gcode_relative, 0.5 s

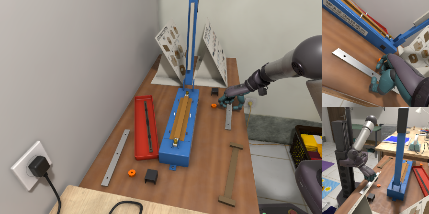R 302 -401 13, 8 -3 -100, 95 -30 8, 15, tips 17 26 106, 17 68 108, 7 43 74, -10 41 66, -21 39 59. Base. Camera 607 360 596, 1 -81 -59, -100 1 -4

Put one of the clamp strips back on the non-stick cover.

G91 G1 X0.2 Y0.3 Z-14.9 A0.5 B0.1 C0.0 S14.9
